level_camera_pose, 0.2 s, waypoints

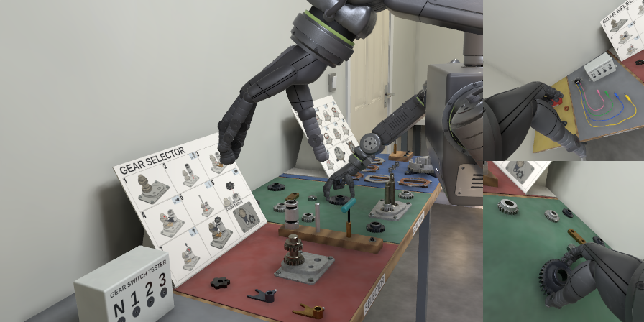R 292 501 1437, -4 99 -11, -94 0 33, 64, tips 12 1 105, 20 78 106, 5 78 105, -8 34 53, -17 33 47. L 31 118 500, 0 100 0, 97 0 -25, 81, tips 13 10 103, 18 -89 104, 3 -90 105, -11 -90 102, -24 -88 86. Base. Camera 514, -1 24 97, 100 6 0
R573625609496599489406500533064t500500500i500500500m500500500r500500500l500500500 L508529375500600500597500475081t500500500i500500500m500500500r500500500l500500500 B500500500

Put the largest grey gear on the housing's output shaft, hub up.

R574622609496599489405500533049t501522500i499489500m500489500r500500499l500500498
